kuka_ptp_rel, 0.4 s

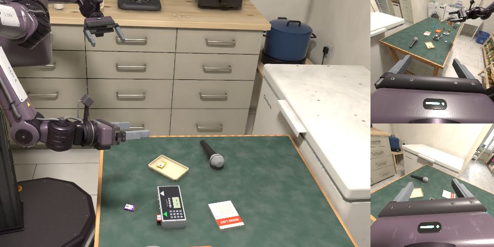R joints 41 127 -112 114 57 30 -109, 317 -526 262, 95 22 -20, 28 -91 30, 100. L joints -12 65 6 141 -45 18 -121, 349 66 288, 19 -92 -33, -98 -21 1, 110. Torso joints 698. Camera 90 -1464 897, 31 79 -53, 94 -32 8

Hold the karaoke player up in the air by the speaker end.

R: PTP_REL {A1 -5.46, A2 6.38, A3 8.94, A4 9.60, A5 -12.89, A6 -14.50, A7 7.09}
